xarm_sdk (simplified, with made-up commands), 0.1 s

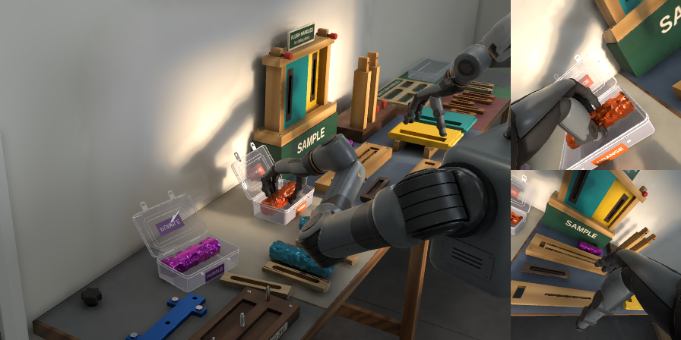R 506 -420 194, 0 0 -100, 99 -14 0, 96, tips 17 -13 122, 29 106 123, 6 107 125, -18 107 121. L 680 -59 43, 26 6 -96, -93 -25 -27, 38, tips 16 -18 124, 26 -73 125, 6 -73 124, -15 -72 121. Base. Camera -440 1113 826, 66 -63 -41, -69 -73 2
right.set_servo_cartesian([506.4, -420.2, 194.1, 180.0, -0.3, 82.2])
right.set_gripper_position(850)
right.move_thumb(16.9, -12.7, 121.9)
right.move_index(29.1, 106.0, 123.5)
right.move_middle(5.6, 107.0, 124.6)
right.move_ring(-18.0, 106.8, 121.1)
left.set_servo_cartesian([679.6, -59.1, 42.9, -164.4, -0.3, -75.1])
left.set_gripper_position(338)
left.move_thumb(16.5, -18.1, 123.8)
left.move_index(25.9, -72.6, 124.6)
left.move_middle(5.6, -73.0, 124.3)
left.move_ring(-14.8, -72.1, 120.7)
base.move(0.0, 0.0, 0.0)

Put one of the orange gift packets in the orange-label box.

right.set_servo_cartesian([506.2, -419.9, 194.4, 180.0, -0.2, 82.2])
right.move_thumb(16.9, -7.7, 122.9)
right.move_index(28.1, 101.0, 124.5)
right.move_middle(5.6, 101.0, 124.6)
right.move_ring(-18.0, 101.8, 121.1)
left.set_servo_cartesian([679.5, -59.0, 43.4, -164.4, -0.2, -75.1])
left.set_gripper_position(207)
left.move_thumb(16.5, -24.1, 122.8)
left.move_index(25.9, -69.6, 124.6)
left.move_middle(5.6, -72.0, 124.3)
left.move_ring(-14.8, -70.9, 121.2)
